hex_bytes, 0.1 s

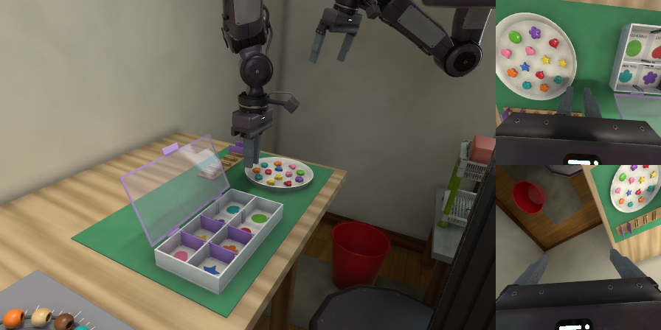R 228 103 949, -18 96 19, -79 -2 -61, 110. L 19 311 693, 0 100 0, -48 0 -87, 18. Camera 1169, 1 42 91, 100 -3 0

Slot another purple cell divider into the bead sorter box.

80080080080080080000073B71180C800800800D5B
